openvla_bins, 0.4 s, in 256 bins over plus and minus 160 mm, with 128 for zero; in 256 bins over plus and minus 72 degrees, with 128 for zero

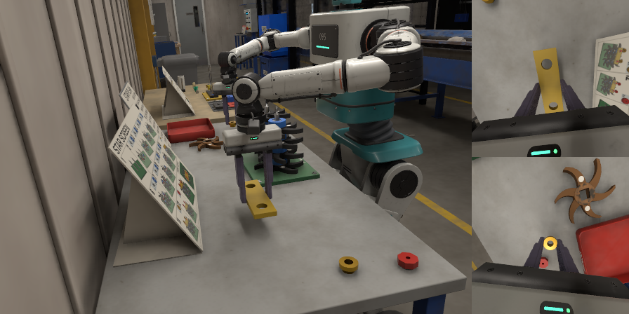R -14 -153 1586, 8 93 35, -97 -1 25, 33. L 48 92 896, 8 93 35, -98 14 -15, 52. Base. Camera 1272, -8 -93 -35

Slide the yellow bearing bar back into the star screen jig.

128 128 128 128 128 128 45 127 57 125 128 128 128 83 128 128 128
